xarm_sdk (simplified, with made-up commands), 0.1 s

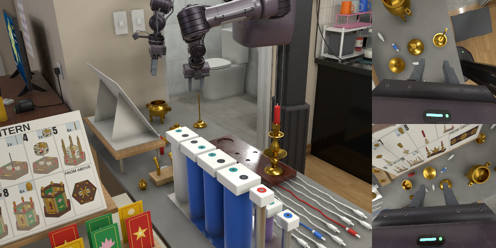R 489 -90 332, 17 0 -99, 0 -100 0, 38. L 304 -99 238, -1 -37 -93, -100 1 0, 40. Base. Camera 590 1446 733, -14 -91 -39, -98 17 -5
right.set_servo_cartesian([488.5, -89.7, 332.3, -179.8, -9.9, -0.1])
right.set_gripper_position(297)
left.set_servo_cartesian([303.9, -98.8, 238.0, 179.9, -21.4, -90.6])
left.set_gripper_position(310)
base.move(0.0, 0.0, 0.0)

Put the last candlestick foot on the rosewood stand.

right.set_servo_cartesian([488.4, -89.6, 332.3, -179.8, -9.9, 0.0])
left.set_servo_cartesian([288.1, -148.7, 233.2, 180.0, -23.0, -97.4])
